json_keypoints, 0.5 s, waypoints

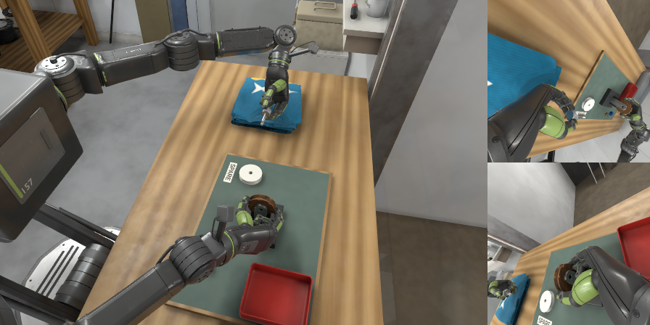R 592 59 93, -11 95 -29, 95 2 -31, 35, tips 15 13 125, 16 82 126, 6 44 71, -10 40 63, -21 39 57. L 540 373 104, -25 -96 -7, -34 2 94, 15, tips 15 -32 124, 23 -62 125, 6 -62 124, -10 -43 56, -22 -42 51. Base. Camera 664 -398 742, -16 65 -74, 97 25 1
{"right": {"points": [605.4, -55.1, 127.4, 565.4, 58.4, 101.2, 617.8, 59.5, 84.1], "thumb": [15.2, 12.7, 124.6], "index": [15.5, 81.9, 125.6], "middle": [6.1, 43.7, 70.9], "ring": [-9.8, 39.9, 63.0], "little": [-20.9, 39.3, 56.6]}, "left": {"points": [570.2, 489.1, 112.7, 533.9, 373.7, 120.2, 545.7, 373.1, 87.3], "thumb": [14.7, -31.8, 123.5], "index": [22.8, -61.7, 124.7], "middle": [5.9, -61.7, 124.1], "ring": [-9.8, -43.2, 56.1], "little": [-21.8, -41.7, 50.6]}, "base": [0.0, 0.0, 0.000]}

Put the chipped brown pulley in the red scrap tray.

{"right": {"points": [605.4, -55.8, 173.9, 572.5, 57.8, 145.3, 610.7, 58.6, 132.9], "thumb": [16.0, 35.3, 120.4], "index": [17.2, 58.9, 121.6], "middle": [6.1, 43.8, 65.8], "ring": [-9.8, 40.0, 58.1], "little": [-20.8, 39.6, 54.0]}, "left": {"points": [570.0, 489.1, 112.9, 536.2, 373.5, 113.4, 543.0, 373.2, 94.5], "thumb": [16.8, -47.9, 118.4], "index": [21.8, -52.6, 121.9], "middle": [5.5, -52.5, 119.9], "ring": [-10.0, -43.0, 56.0], "little": [-21.3, -41.3, 50.8]}}
